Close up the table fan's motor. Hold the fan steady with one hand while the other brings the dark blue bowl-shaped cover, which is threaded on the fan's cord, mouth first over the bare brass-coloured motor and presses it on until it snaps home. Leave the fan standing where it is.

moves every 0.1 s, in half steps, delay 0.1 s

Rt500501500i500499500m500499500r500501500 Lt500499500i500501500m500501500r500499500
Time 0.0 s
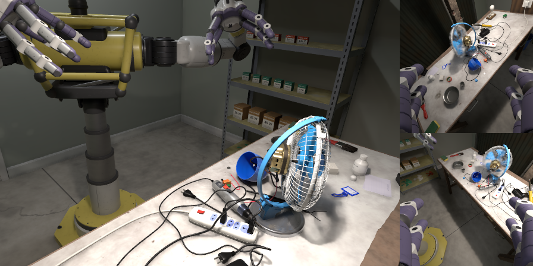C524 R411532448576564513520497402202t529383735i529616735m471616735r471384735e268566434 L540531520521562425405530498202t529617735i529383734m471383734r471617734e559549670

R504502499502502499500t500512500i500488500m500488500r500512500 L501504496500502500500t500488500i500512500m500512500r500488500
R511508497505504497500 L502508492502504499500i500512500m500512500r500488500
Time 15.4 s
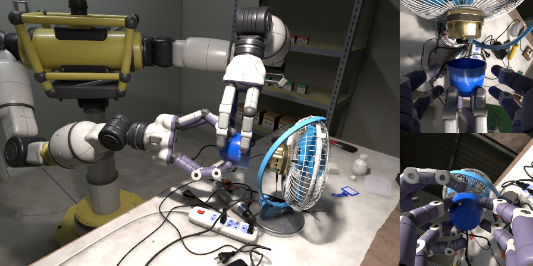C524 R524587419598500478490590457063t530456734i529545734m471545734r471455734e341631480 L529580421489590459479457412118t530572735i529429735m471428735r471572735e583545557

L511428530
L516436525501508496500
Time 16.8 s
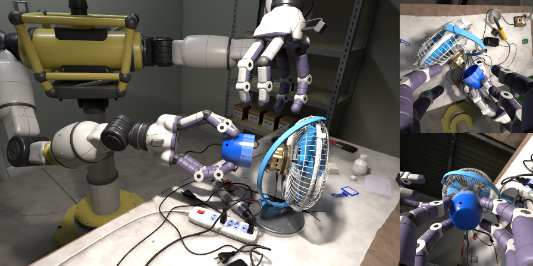C524 R526588419597500478492594466063t530456734i529545734m471545734r471455734e343631481 L552552424490593464420471447118t530572735i529429735m471428735r471572735e581537552

R506502500513500499500e500492492 L543494493498532483500
R507502498513500499500 L546496491498530483500
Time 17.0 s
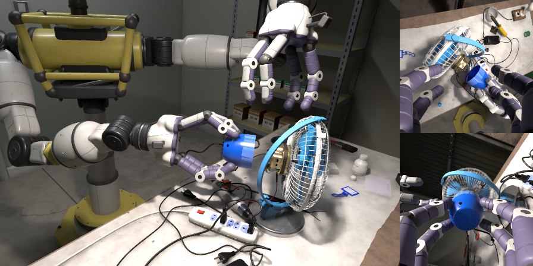C524 R526588419597500477493595470063t530456734i529545734m471545734r471455734e343630481 L557551424491593465412476458118t530572735i529429735m471428735r471572735e580536551

R506500500511500499500e503494495 L545496493496530483500
R506500500511500497500e502494494 L543496493496532483500e499490502
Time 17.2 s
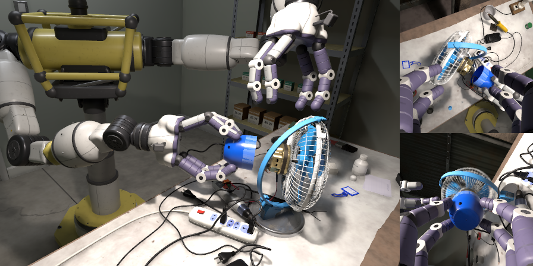C524 R527588418597501477493597475063t530456734i529545734m471545734r471455734e344630480 L562551423492594466406481470118t530572735i529429735m471428735r471572735e580536550

R506502500511502497500e501494496 L546498491499532481500
R508500500511502499500 L544500491499530481500
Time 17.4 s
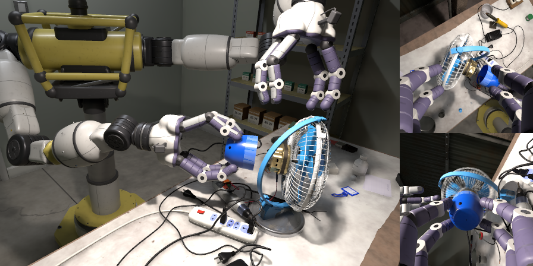C524 R528588418597501477494598479063t530456734i529545734m471545734r471455734e344629480 L567550422493594466402487483118t530572735i529429735m471428735r471572735e580535550

R507502498511500499500e503494495 L539504492498528483500
R506502500511500497500e500494492 L534516490498526485500
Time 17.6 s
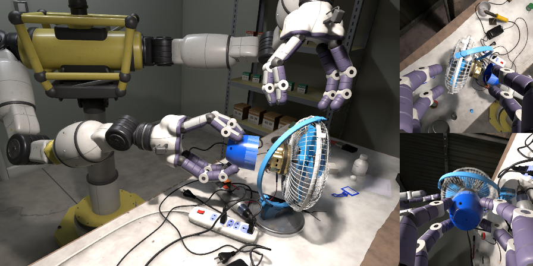C524 R529588418597501477495598483063t530456734i529545734m471545734r471455734e345628480 L572550421495594466400493496118t530572735i529429735m471428735r471572735e580534549

R506502500511500497500e502494494 L523532483497522487500
R508498500511500499500e503492495 L511544482499516489500
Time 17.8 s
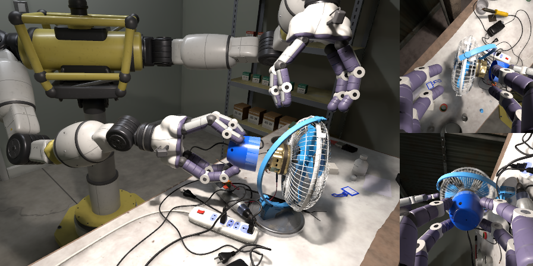C524 R530589418597501477496599489063t530456734i529545734m471545734r471455734e345628479 L576552419496594466400499509118t530572735i529429735m471428735r471572735e580535548

R507500498511502499500e505492495 L503552480498512491500
R506502500511502499500 L499550481497508495500
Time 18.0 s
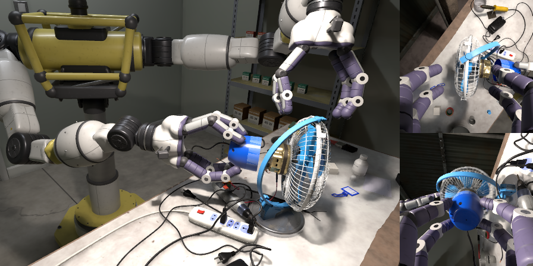C524 R530588418597501477497600492063t530456734i529545734m471545734r471455734e345627479 L577556418497594466401502514118t530572735i529429735m471428735r471572735e580536548

R506500502509500498500e501494496 L500540485499504498500
R504500499507500498500e497490489 L498528491
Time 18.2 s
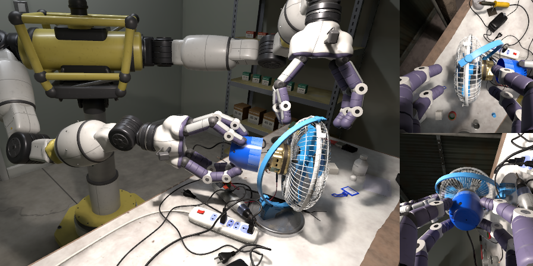C524 R531589418597502476498600497063t530456734i529545734m471545734r471455734e346626478 L577563415498594466402505518118t530572735i529429735m471428735r471572735e580538548

R502502499504500499500e495490486 L498516493
R502500501502500501500e495492488 L499508498
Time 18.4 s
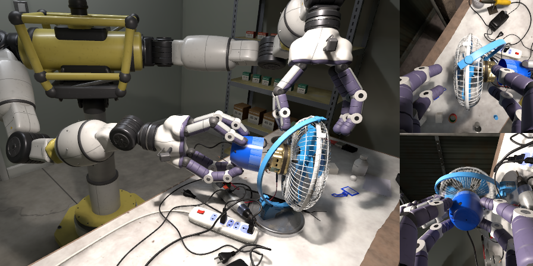C524 R532589418597502476498600499063t530456734i529545734m471545734r471455734e346626478 L577565414498594466402505518118t530572735i529429735m471428735r471572735e580539548

R500498500
hold
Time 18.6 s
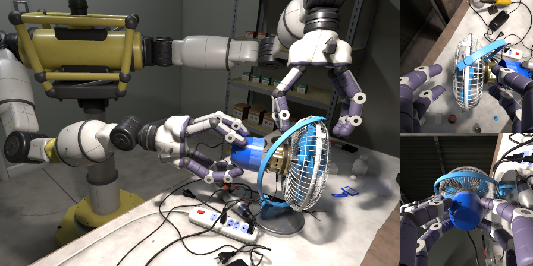C524 R532589418597502476498600500063t530456734i529545734m471545734r471455734e345625477 L577566414498594466402505518118t530572735i529429735m471428735r471572735e580539548

hold
L500500500
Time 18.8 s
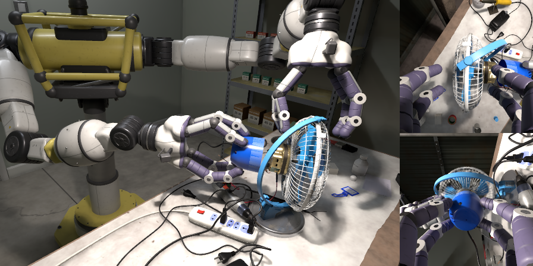C524 R532589418597502476498600500063t530456734i529545734m471545734r471455734e345625476 L577566414498594466402505518118t530572735i529429735m471428735r471572735e580539549

hold
Lt500494500i500506500m500506500r500494500
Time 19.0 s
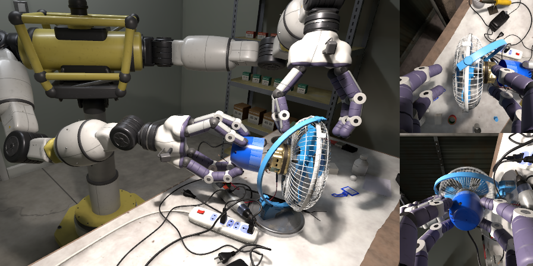C524 R532589418597502476498600500063t530456734i529545734m471545734r471455734e345625476 L577566414498594466402505518118t530572735i529429735m471428735r471572735e580539549

Lt500488500i500512500m500512500r500488500
Lt500488500i500512500m500512500r500488500
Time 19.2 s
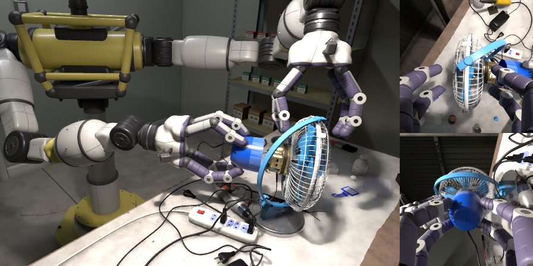C524 R532589418597502476498600500063t530456734i529545734m471545734r471455734e345625476 L577566414498594466402505518115t530570735i529430735m471430735r471571735e580539549

Lt500488500i500512500m500512500r500488500
Lt500488500i500512500m500512500r500488500
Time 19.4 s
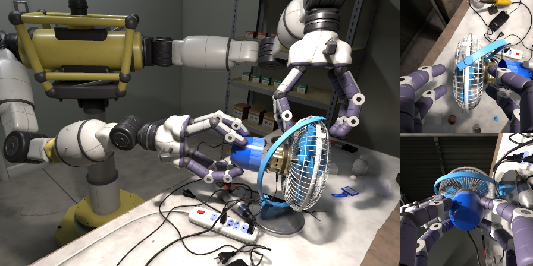C524 R532589418597502476498600500063t530456734i529545734m471545734r471455734e345625476 L577566414498594466402505518094t530560735i529440735m471440735r471561735e580539549

Lt500488500i500512500m500512500r500488500
Lt500488500i500512500m500513500r500488500
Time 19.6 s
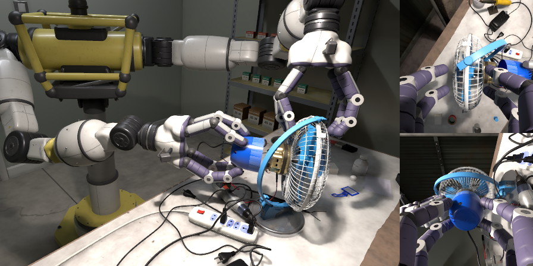C524 R532589418597502476498600500063t530456734i529545734m471545734r471455734e345625476 L577566414498594466402505518083t530554735i529445735m471445735r471555735e580539549

Lt500497499i500504499m500504499r500496499
Lt500488497i500516496m500516496r500483496
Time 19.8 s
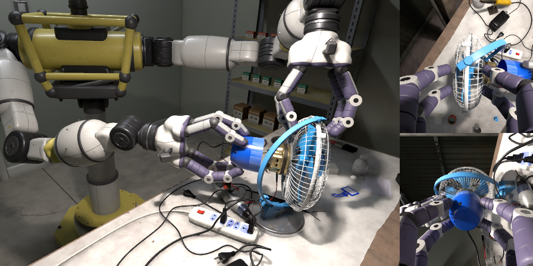C524 R532589418597502476498600500063t530456734i529545734m471545734r471455734e345625476 L577566414498594466402505518070t530547735i529452735m471453735r471549735e580539549

Lt500479493i500529491m500529491r500468490
Lt500473491i500536488m500536488r500460487
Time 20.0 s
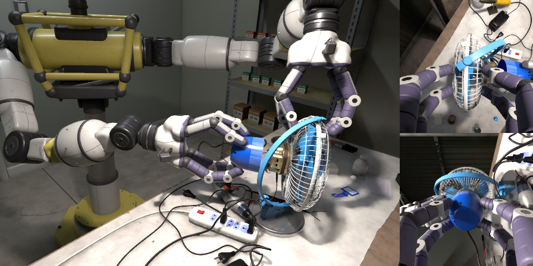C524 R532589418597502476498600500063t530456734i529545734m471545734r471455734e345625476 L577566414498594466402505518064t530546734i529456734m471456734r471548734e580539549

R504500499 L502502501
R509500498500498500500 L502504501
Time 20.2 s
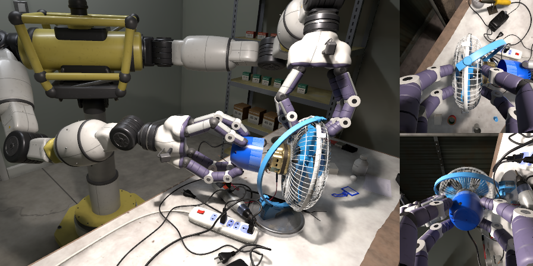C524 R532589418597502476498600500063t530456734i529545734m471545734r471455734e345625476 L577566414498594466402505518061t530545734i529458733m471458733r471546734e580539548

R515500498 L504508501i500534489r500462488
R518502494 L504510501
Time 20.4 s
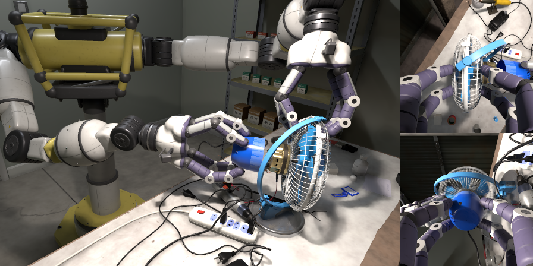C524 R533589418597502477498600500063t530456734i529545734m471545734r471455734e345623475 L577566414498594466402505518061t530544734i529458733m471458733r471546734e580539549

R524502494
R526500494
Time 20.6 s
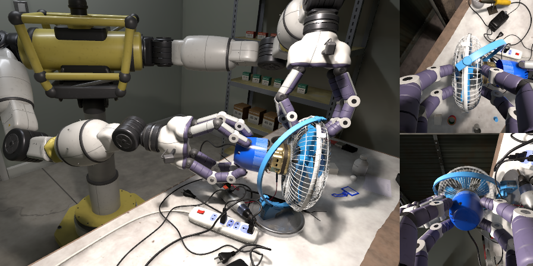C524 R534589417597502477498600500063t530456734i529545734m471545734r471455734e346622475 L577566414498594466402505518061t530544733i529458733m471458733r471546734e580540549

R528502495e517472490 L502510501
R527502492e514468485 L500510500
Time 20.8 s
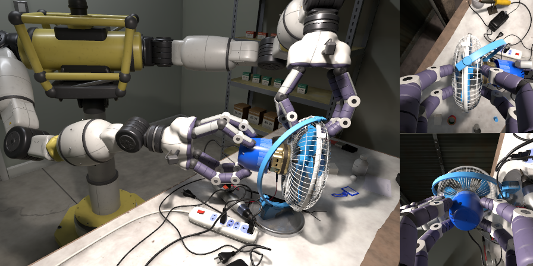C524 R537589417597502477498600500063t530456734i529545734m471545734r471455734e349619474 L577566414498594466402505518061t530544733i529458733m471458733r471546734e580540549

R522502493e512470487 L498510501
R520500495i501461487m501461486r501539487 L495510503
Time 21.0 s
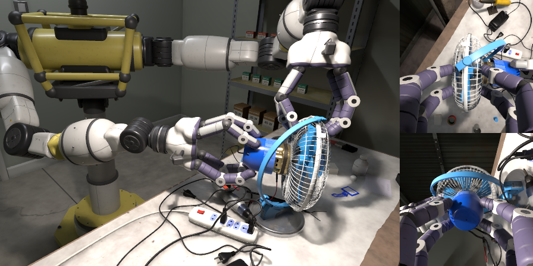C524 R541589416597502477498600500063t530456734i529545734m471545734r471455734e350615472 L577566414498594466402505518061t530544733i529458733m471457733r471546734e580540549

R519502497i501462487m501462487r501539487 L493510502
R526504496 L491508502
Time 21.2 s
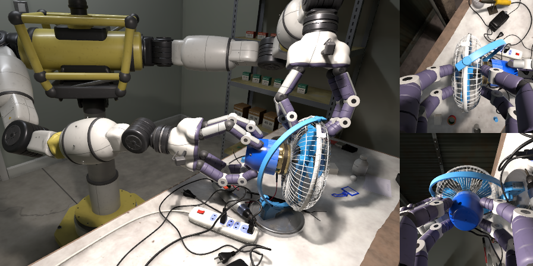C524 R542589415597502477498600500063t530455734i529544734m471544733r471455734e351613471 L577566414499594466402505518061t530543733i529457733m471457733r471545734e580540549

R521504497e514478495 L489508501
R517504496i501463488m501462488r501539487 L487508503
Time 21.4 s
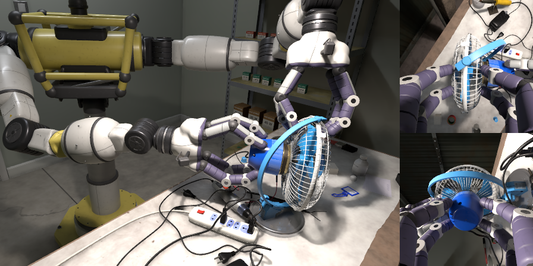C524 R544589415597502477498600500063t530455734i529544734m471544733r471455734e352610470 L577566414499594466402505517061t530543733i529456733m471457733r471545734e580539549

R522504493i501463488m501462488r501540487 L485508502t500478494i500537488m500537488r500465489
R520504495i501463488m501462487r501539487e510468486 L485510502
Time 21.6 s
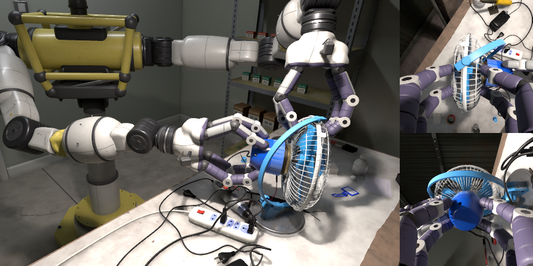C524 R546589415597502477498600500063t530455734i529544734m471544734r471455734e353609470 L576566415500594466402506517061t530542733i529456733m471456733r471544734e580540549

R513504497e507472487 L483510502t500477493i500537488m500537488r500465488
R517502496e514476495 L481510501
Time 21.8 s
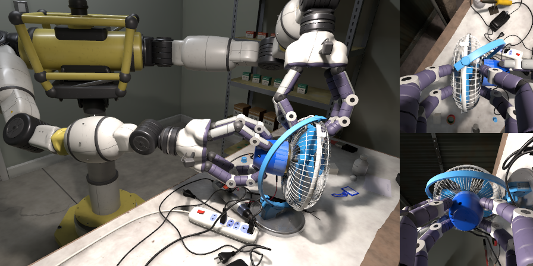C524 R547589414597501477499600500063t530455734i529544734m471544733r471455734e354606468 L576566415500594465402506516061t530541733i529455733m471455733r471543733e580540550

R522502495t500529491i500460487m500461488r500541487e520476501 L481510501
R526502496e524476504 L477508500
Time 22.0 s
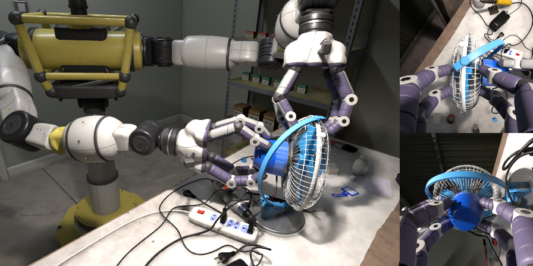C524 R547589414597502478498600500063t530455734i529544733m471544733r471455734e353603467 L575566415500594465402506516061t530540733i529453733m471453733r471541733e580540550

R528502497500502500500e529480509 L477508502
R530502495e531484514
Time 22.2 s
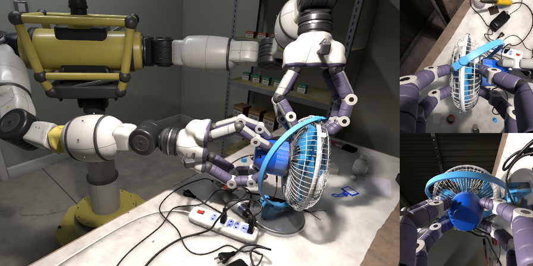C524 R547589414598502478498600500063t531455734i529544733m471544732r471454733e353601465 L575567415501594465402507516061t530537732i529451734m471451734r471539732e581540550

hold
R530504497 L477508500
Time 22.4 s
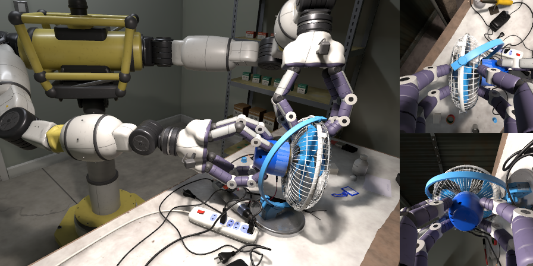C524 R548589414598502478498600500063t531455734i529544733m471544732r471455733e353600464 L575567415501594465402507516061t530536732i529450734m471450734r471538732e581540550

hold
hold
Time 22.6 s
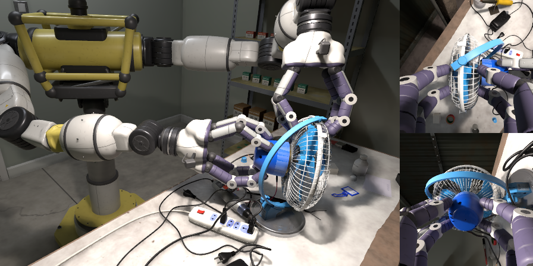C524 R548589414598502479498600500063t531455734i529544733m471543732r471455733e353600464 L575567415501594465401507516061t530536732i529450734m471450734r471538732e581540550

R527502499 L482508499
R525502498 L484508500
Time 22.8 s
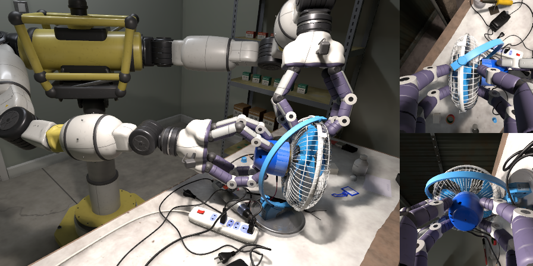C524 R548589414598503479497600500063t531455734i529544733m471543732r471455733e353600464 L575567415501594465401507516061t530536732i529450734m471450734r471538732e580540550

R521502499 L488508499
R516502500501502498500 L492508498
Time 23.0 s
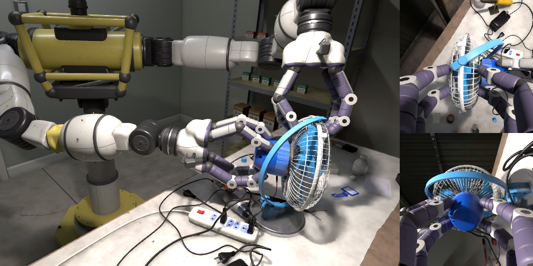C524 R548589414598503479497600500063t531455734i529544733m471543732r471455733e353600464 L575567415501594465401507516061t530536732i529450734m471450734r471538732e580540550

R512502501 L497508497
R506502500 L499508498
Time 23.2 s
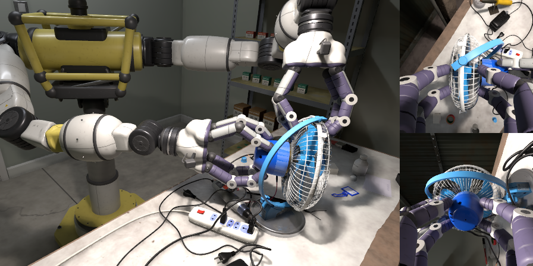C524 R547589414598503479497600500063t531455734i529544734m471543733r471455734e353600464 L575567415500594465402506516061t530537732i529451734m471451734r471539732e580540550

R502500501500502500500 L501508498
R498500501 L501508496i500540488m500539488
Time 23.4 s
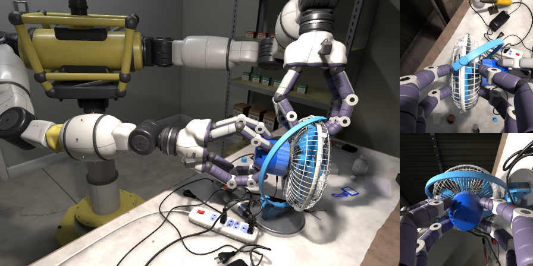C524 R547589414598503479497600500063t531455734i529544734m471543733r471455734e353600464 L576566415500594465402506517061t530538732i529452734m471452734r471540732e580540550

R496502501
R496502501 Li500537489m500537489r500467489
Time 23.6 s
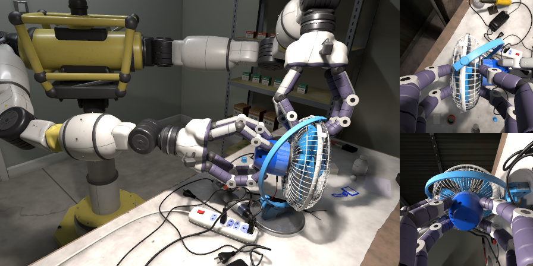C524 R547589414598503479497600500063t531456734i529544734m471544733r471455734e352600464 L576566415499594465402505517061t530539732i529453733m471453733r471541733e580540550

L498508499
hold
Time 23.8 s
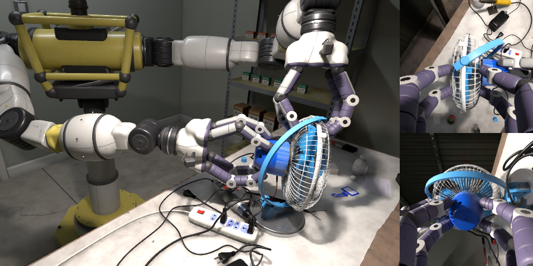C524 R547589414598503479497600500063t531456734i529544734m471544733r471455734e352600464 L576566415499594465402505518061t530539732i529453733m471453733r471541733e580540550

hold
Rt499515496i500479495m500479495r500521495 L500506500t500489497i500519496m500519496r500483496
R498500499t500501500i500499500m500499500r500501500 L500504500t500501500i500501500m500501500r500499500
